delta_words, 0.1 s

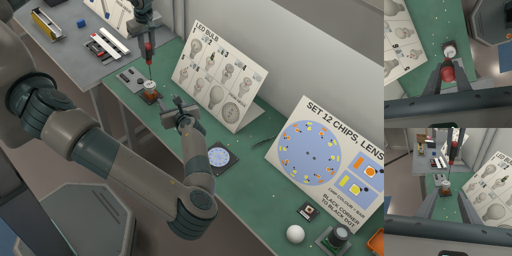R -85 1048 927, -34 41 85, 93 0 37, 52. L -174 1026 1159, -1 100 0, -84 0 -54, 29. Base. Camera 1277, 0 79 61, 100 0 0

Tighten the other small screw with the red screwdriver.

R right 0 L left 2 near 2 ccw 32 close 29 B500500500
